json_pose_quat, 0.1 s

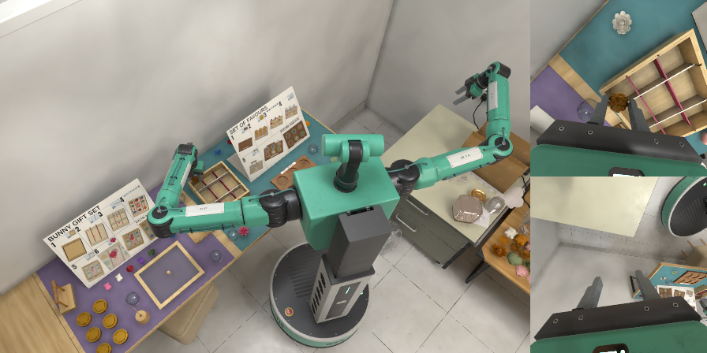R 475 -751 281, 28 37 -89, -79 61 0, 62. L 475 529 90, 0 1 -100, -34 -94 -1, 37. Base. Camera -562 411 1630, 53 -11 -84, -24 -97 -2
{"right": {"position": [0.475, -0.751, 0.281], "rotation": [0.211, -0.427, 0.873, 0.106], "gripper": 0.062}, "left": {"position": [0.475, 0.529, 0.090], "rotation": [0.003, -0.985, 0.171, 0.000], "gripper": 0.037}, "base": [0.000, 0.000, 0.000]}

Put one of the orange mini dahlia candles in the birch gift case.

{"left": {"position": [0.473, 0.520, 0.077], "rotation": [0.000, -0.984, 0.176, 0.002], "gripper": 0.027}}
